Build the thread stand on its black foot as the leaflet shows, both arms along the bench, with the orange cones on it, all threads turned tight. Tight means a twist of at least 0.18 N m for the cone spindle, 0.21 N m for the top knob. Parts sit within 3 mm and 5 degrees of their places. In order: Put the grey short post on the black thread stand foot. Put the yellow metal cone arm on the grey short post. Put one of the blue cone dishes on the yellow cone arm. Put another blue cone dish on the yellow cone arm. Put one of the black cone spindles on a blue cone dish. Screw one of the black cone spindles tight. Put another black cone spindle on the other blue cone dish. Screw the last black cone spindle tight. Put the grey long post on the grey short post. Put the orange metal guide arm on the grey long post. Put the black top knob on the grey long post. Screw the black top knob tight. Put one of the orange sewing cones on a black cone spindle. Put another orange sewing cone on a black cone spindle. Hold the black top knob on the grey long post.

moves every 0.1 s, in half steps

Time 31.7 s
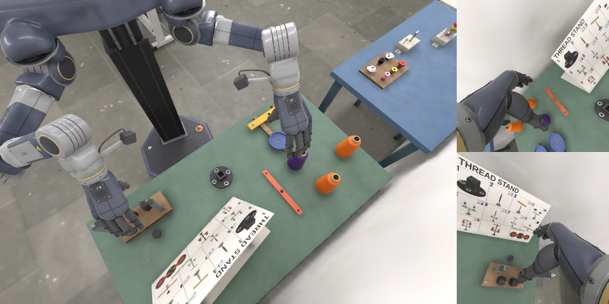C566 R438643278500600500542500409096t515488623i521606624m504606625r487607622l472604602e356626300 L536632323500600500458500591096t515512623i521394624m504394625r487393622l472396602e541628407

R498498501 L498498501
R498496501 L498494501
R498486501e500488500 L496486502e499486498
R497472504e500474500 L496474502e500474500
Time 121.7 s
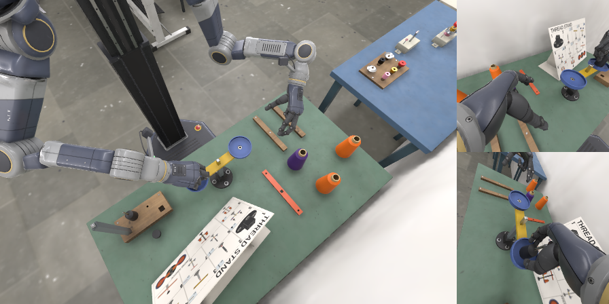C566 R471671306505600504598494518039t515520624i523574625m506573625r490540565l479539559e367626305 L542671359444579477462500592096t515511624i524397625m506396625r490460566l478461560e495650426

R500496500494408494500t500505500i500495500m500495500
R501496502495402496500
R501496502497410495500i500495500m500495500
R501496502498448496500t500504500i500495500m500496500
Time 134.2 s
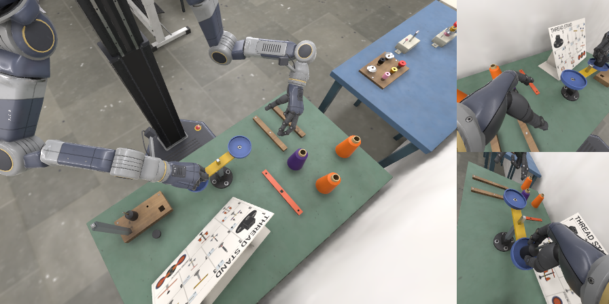C566 R472672306507600505600493502024t516528624i524566625m506567625r490540559l479540554e365628308 L542671359444579477462500592096t515511624i524397625m506396625r490460566l478461560e494650426

hold
R498498501t500526491r500501498l500501498
hold
hold
R498498501m500485494r499501499l500501499
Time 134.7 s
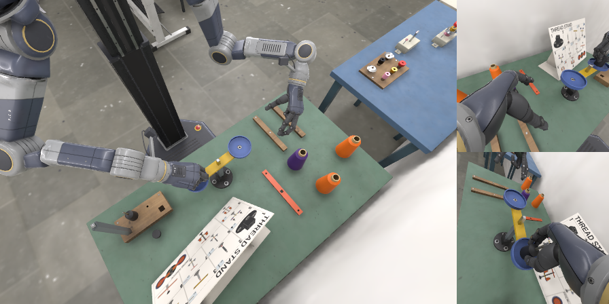C566 R472672306507600505600493502024t515528624i523566625m506567625r490542556l478541551e365628308 L542671360444579477462500592096t515511624i524397625m506396625r490460566l478461560e494650426

hold
hold
R498498501500512500500
R498498501502524499500
R498498501503526501500
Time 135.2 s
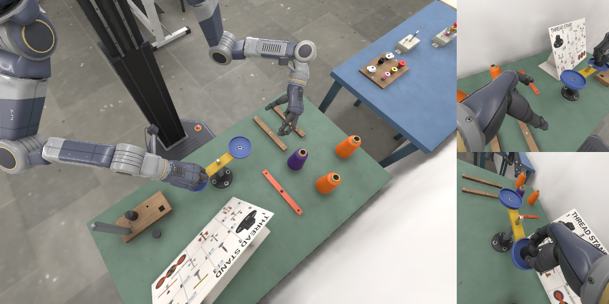C566 R472672306508600505599493491024t514528624i523566625m506568625r490542556l478542551e365630311 L542671360444579477462500592096t515511624i524397625m506396625r490460566l478461560e494650426

R497498499501526502500
R497498499501526502500
R497498499503526501500
R497498499503526501500i499488496r500501500
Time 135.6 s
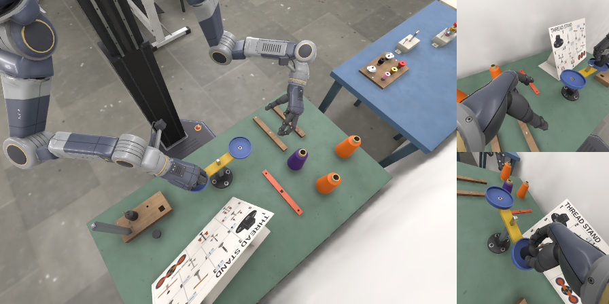C566 R472672306507600506596494471024t514528624i524566625m506568625r490542556l478542551e366635315 L542671360444579476462500592096t515511624i524397625m506396625r490460566l478461560e495650426

R497498499501526502500t502527490i498487496m499484493
R496498500500526500500t503531488i498485495m499482492
R496498500500526500500t504534485i497484494m499480491
R497498499501526502500t505536484i497483494m500479490e513514516
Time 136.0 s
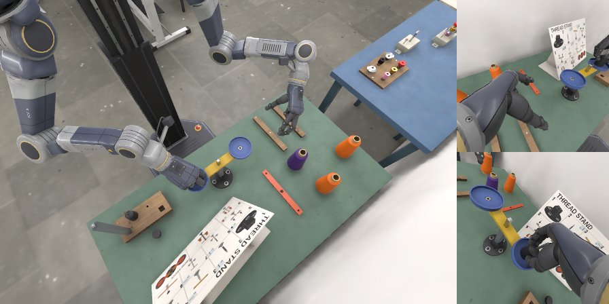C566 R472672307508600505589495455024t514528624i524566625m506568625r490543556l478542551e368640322 L542671360444579476462500592096t515511624i524397625m506396625r490460566l478461560e495650426

R497498499501526502500
R496498497501526502500
R495498498503524501500
R496498500501514502500
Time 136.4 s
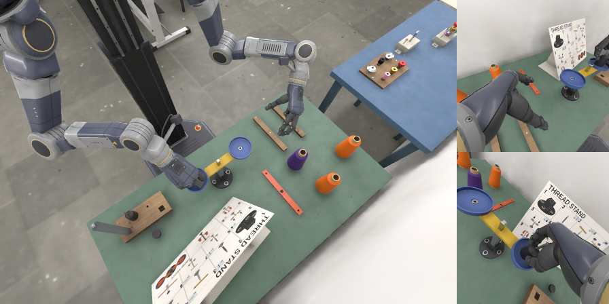C566 R472672306508600505579497439024t513528624i524566625m507568625r490543556l478542551e371643326 L542671360444579476462500592096t515511624i524397625m506396625r490460566l478461560e495650426

hold
hold
hold
R496500497500514500500
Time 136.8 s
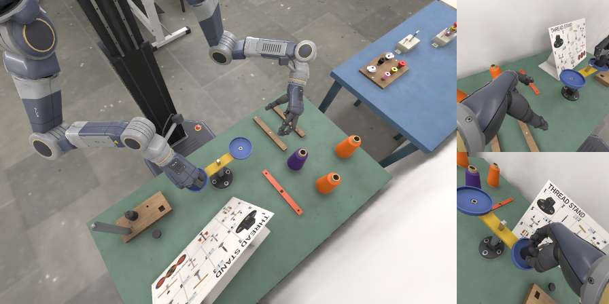C566 R472672307507600505578498437024t513528624i524566625m507568625r490543556l478542551e372643326 L542671360444579476462500592096t515511624i524397625m506396625r490460566l478461560e495650426

R496500497502526499500t507536484
R495498498503530501500
R495498498501528502500
R496498497501516502500
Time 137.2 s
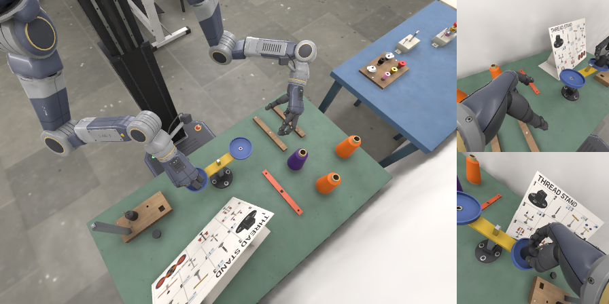C566 R472672307508600505563499422024t512528624i524565625m508568625r490543556l478542551e376646330 L542671360444579476462500592096t515511624i524397625m506396625r490460566l478461560e494650426

R495498498500506500500
Rt509536484m498478490
hold
R495500496500502500500
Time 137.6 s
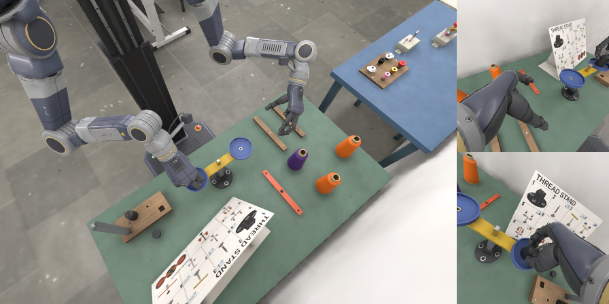C566 R472672307508600505562499422024t513528624i524565625m508568625r490543556l478542551e377647331 L542671360444579476462500592096t515511624i524397625m506396625r490460566l478461560e495650426

R496500497501508502500
R496498497501516502500
R495498498501518502500t510536484
R495500498500518500500
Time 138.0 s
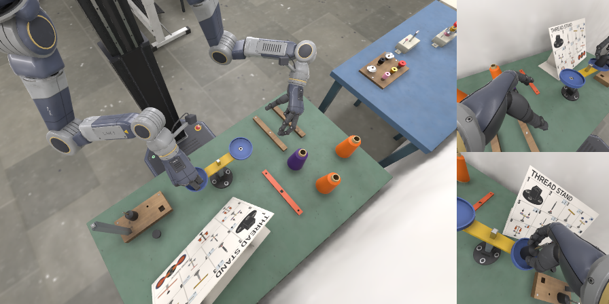C566 R472672307507600505553500415024t513528624i524565625m508568625r490543556l478542551e379647331 L542671360444579476462500592096t515511624i524397625m506396625r490460566l478461560e495650426

R496500497500512500500
hold
hold
R495500498500508500500
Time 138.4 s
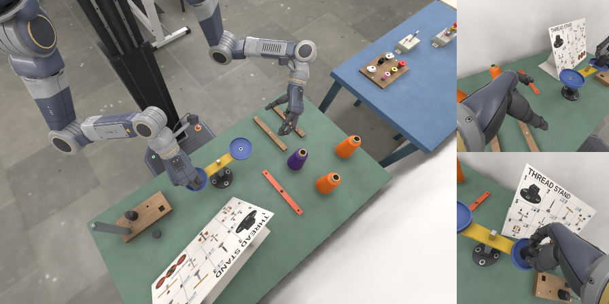C566 R472672307508600505550500413024t513528624i524565625m508568625r490543556l478542551e380648332 L542671360444579476462500592096t515511624i524397625m506396625r490460566l478461560e495650426

R495500498501516502500t511537483m497478490
R496500497501520502500
R496500497501518502500
R494498497500512500500
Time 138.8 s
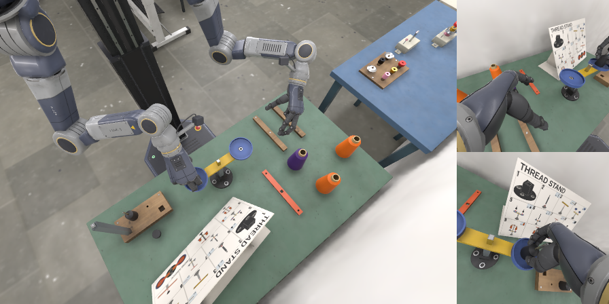C566 R472672307507600505539501408024t513528624i524565625m505567625r490543556l478542551e383648331 L542671360444579476462500592096t515511624i524397625m506396625r490460566l478461560e495650426

R494500497
hold
hold
Rt509528489i498487496m500484493
R496500497501502502500t503510498i499496499m500494498
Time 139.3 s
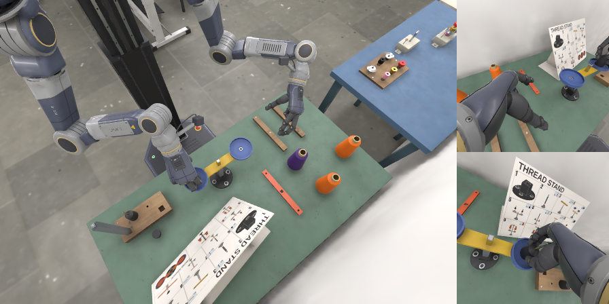C566 R472672307508600505539501408024t513528624i524566625m505567625r490543556l478542551e383648332 L542671360444579476462500592096t515511624i524397625m506396625r490460566l478461560e495650426

Rt500499500i500501500m500501500
Rt500498500i499502500m500502500
R496498500499500503500t500498500i500503500m500504500
R496496502497492504500t500497500i500504500m500504500e500494484
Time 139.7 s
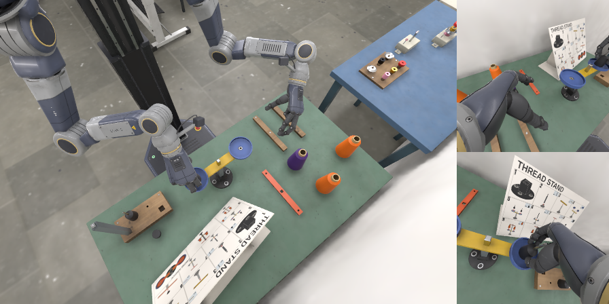C566 R472671306506600504538502408030t513525624i525569625m505570625r490543556l478542551e384648331 L542671359444579477462500592096t515511624i524397625m506396625r490460566l478461560e495650426

R497498504498456501500t501493500i499507500m500504500r500498503l500499504
R499498503496418497500t502505500i499497500m501495500r500497510l501497509e439484484
R498498501494400494500t502506500i499489500m501489500l501498508
R496498500495404496500t501511500m501489500
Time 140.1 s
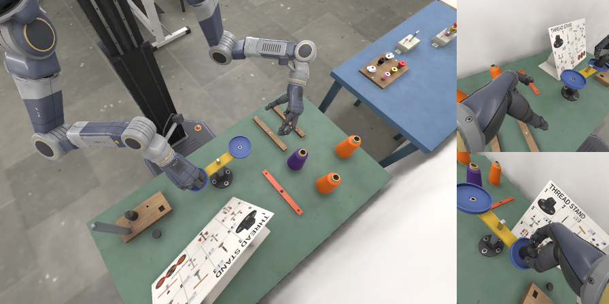C566 R472671306505600504584498446026t516525625i524567626m506566626r490540565l479539559e373644326 L542671360444579476462500592096t515511624i524397625m506396625r490460566l478461560e495650426

R496498502498442496500t501507498i500500499m500499498e464462451
Rt500523492i499495497m500495496r500501498l500500498
Rt502535485i498486494m499489493r500500497l501500497
Rt502534485i497481494m499484493
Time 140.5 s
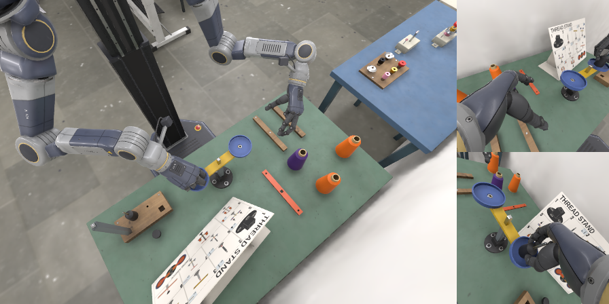C566 R472671306505600504592497461023t516530623i524569625m505567625r490540563l479539557e369639320 L542671359444579477462500592096t515511624i524397625m506396625r490460566l478461560e495650426

Rt502533485i497479493m500481492r500500497l501501497
R498500501r500500497
Rl500500498
Rt501533485i497479493r500501497l500500498
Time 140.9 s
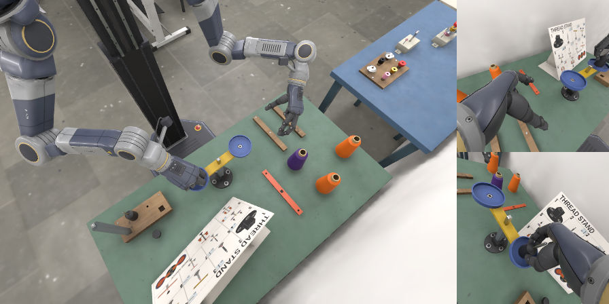C566 R471671306505600504592497460023t516530623i524569625m506567625r490540560l479540554e368639320 L542671359444579477462500592096t515511624i524397625m506396625r490460566l478461560e495650426

R499500503500500500500
Rr500501497l500501498
hold
R499500503500504500500
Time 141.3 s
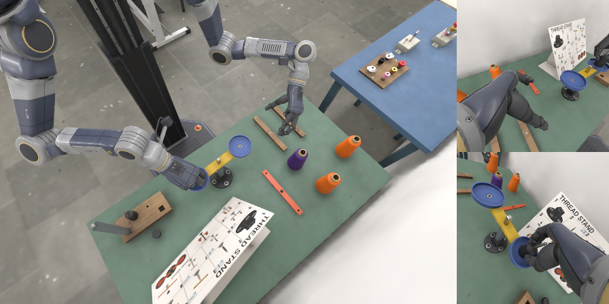C566 R471671306505600504591497460023t516530623i524569625m506567625r490541557l478541552e369639320 L542671359444579477462500592096t515511624i524397625m506396625r490460566l478461560e495650426

R499498503502514499500r500501499l500501499
R499498503503522501500
R498500501501526502500
R498500501501526502500
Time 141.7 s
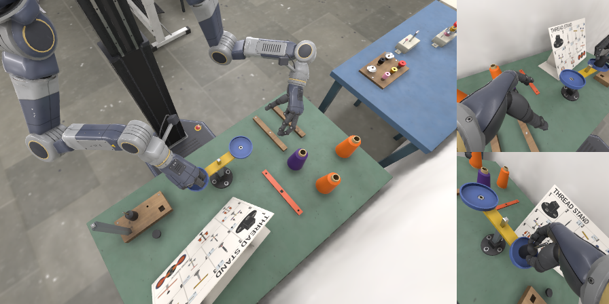C566 R472671307505600504583498445023t512530623i524568625m506568625r490542557l478542551e371642324 L542671360444579477462500592096t515511624i524397625m506396625r490460566l478461560e495650426

R498500501501526502500r500501499
R498498501501526502500t506532487i497481494m499481492
R498498501501526502500t508532487i497482494
R497500499500522500500t510534485i497482494
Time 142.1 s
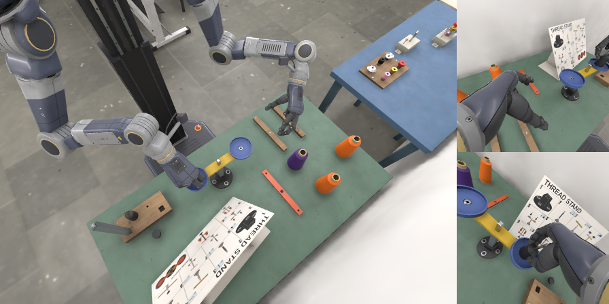C566 R472671307505600504571500430022t508530623i524566625m507567625r490543556l478542551e375645328 L542671360444579476462500592096t515511624i524397625m506396625r490460566l478461560e495650426

hold
Rt513534485m499480491
hold
Rt514534485
hold
R498500501500502500500t515535485m497480491
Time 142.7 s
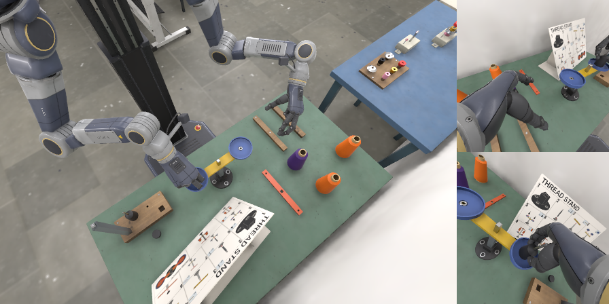C566 R472671306505600504569499428022t509530623i524566625m508567625r490543556l478542551e376646329 L542671360444579477462500592096t515511624i524397625m506396625r490460566l478461560e495650426

R498500501501510502500
R498500501501522502500
R498500501500518500500t516535484m500482492
R497500499500508500500
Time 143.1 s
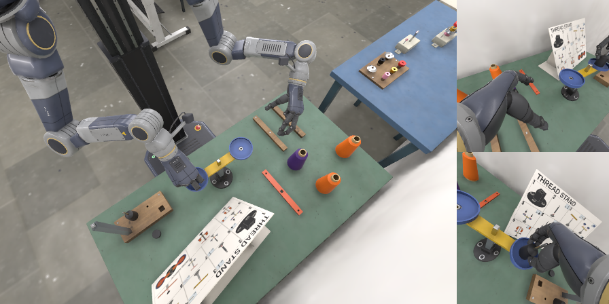C566 R472671307505600504562500422021t508530623i525566625m505566625r490543556l478542551e378647330 L542671360444579476462500592096t515511624i524397625m506396625r490460566l478461560e495650426

Rt518535484i496482494
hold
hold
Rt519535484i496481493
hold
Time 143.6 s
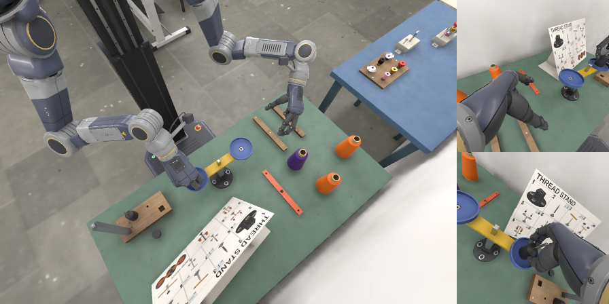C566 R472671306505600504562500422021t509530623i525566625m506566625r490543556l478542551e378647330 L542671360444579476462500592096t515511624i524397625m506396625r490460566l478461560e495650426

R498502501
Rt514526491i497486496m500487495
Rt504508498i499496499m500496499
Rt500499500i500501500m500501500
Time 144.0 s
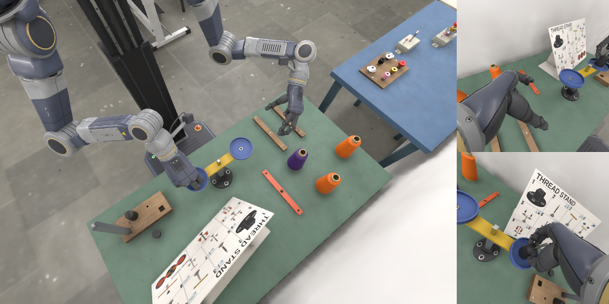C566 R472671306505600504562500421023t509529623i525567625m506567625r490543556l478542551e378647330 L542671360444579477462500592096t515511624i524397625m506396625r490460566l478461560e495650426

Rt500498500i500502500m500502500
Rt501497500i500503500m500503500
Rt501496500i500504500m500504500r500500501
Rt504488500i499511500m500509500r500499502l500498504
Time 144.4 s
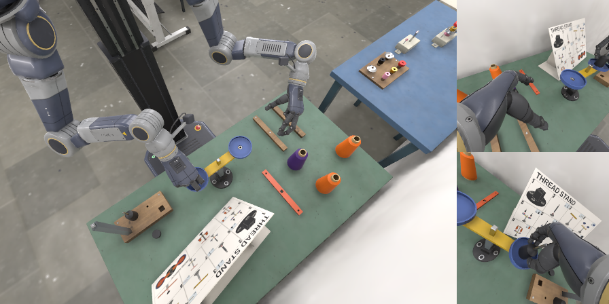C566 R472671306505600504561500421032t509524623i525571625m506571625r490543557l478541551e378647330 L542671360444579477462500592096t515511624i524397625m506396625r490460566l478461560e495650426

Rt505490501i499508500m500507500r500498506l500499503
Rt504494501i499504500r500499504l501499506
Rt503499501l501499504
Rr500498503l501499504
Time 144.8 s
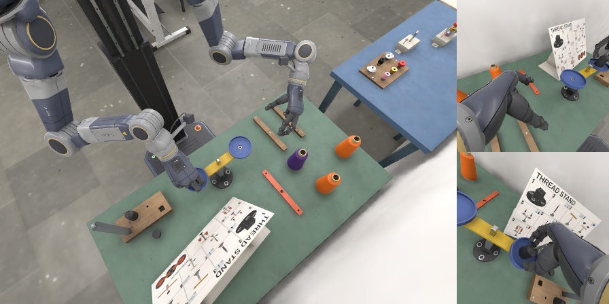C566 R472671306505600504561500421046t514516624i524578625m506577625r490541561l479539558e379647330 L542671360444579477462500592096t515511624i524397625m506396625r490460566l478461560e495650426

Rr500498504l500500502
R498498501
Rl500500501
R496494502r500501501
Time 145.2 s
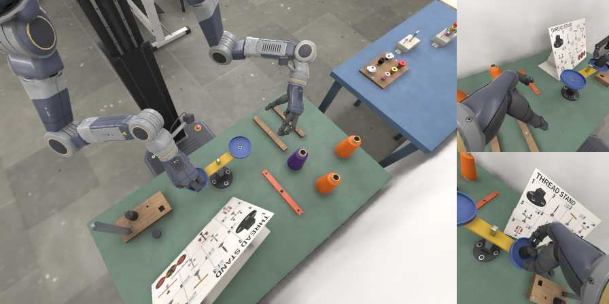C566 R472671306505600504561500421046t515516625i524578625m506577625r490539565l479539559e379647330 L542671360444579477462500592096t515511624i524397625m506396625r490460566l478461560e495650426

R496484500e501494486
R497474499
R497458499
R496444500
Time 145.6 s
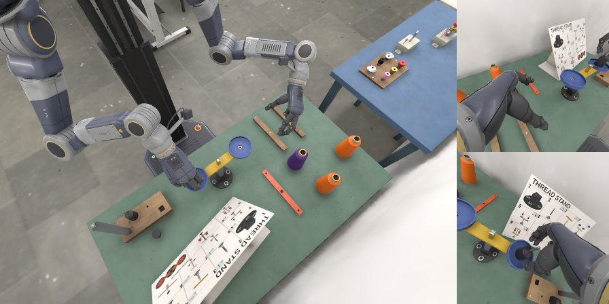C566 R471665306505600504561500421046t515516625i524578625m506577625r490540566l479539560e380645326 L542671360444579477462500592096t515511624i524397625m506396625r490460566l478461560e495650426

R495440498
R493448499500502500500
R487464498500506500500e510486476
R481480494500512500500
